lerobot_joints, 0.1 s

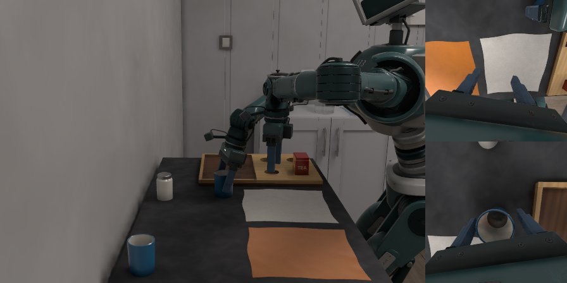R joints 79 -15 -102 54 -106 64 -136, 508 170 40, 25 15 -96, 51 -86 0, 86. L joints 116 70 -121 133 -88 80 -122, 330 269 152, 1 0 -100, -3 -100 0, 68. Torso joints 392. Base. Camera 120 1511 543, 29 -92 -25, -95 -30 0
{"right_j1.pos": 79.2, "right_j2.pos": -14.9, "right_j3.pos": -101.5, "right_j4.pos": 54.2, "right_j5.pos": -105.7, "right_j6.pos": 64.0, "right_j7.pos": -136.0, "right_grip.pos": 78, "left_j1.pos": 116.4, "left_j2.pos": 70.3, "left_j3.pos": -120.7, "left_j4.pos": 132.7, "left_j5.pos": -87.9, "left_j6.pos": 79.8, "left_j7.pos": -121.7, "left_grip.pos": 62, "t1.pos": 392.0, "forward.pos": 0.0, "left.pos": 0.0, "turn_left.pos": 0.0}

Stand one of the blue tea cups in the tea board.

{"right_j1.pos": 79.2, "right_j2.pos": -14.9, "right_j3.pos": -101.5, "right_j4.pos": 54.2, "right_j5.pos": -105.7, "right_j6.pos": 64.0, "right_j7.pos": -136.1, "right_grip.pos": 45, "left_j1.pos": 116.4, "left_j2.pos": 70.3, "left_j3.pos": -120.7, "left_j4.pos": 132.7, "left_j5.pos": -87.9, "left_j6.pos": 79.8, "left_j7.pos": -121.7, "left_grip.pos": 62, "t1.pos": 392.0, "forward.pos": 0.0, "left.pos": 0.1, "turn_left.pos": 0.0}
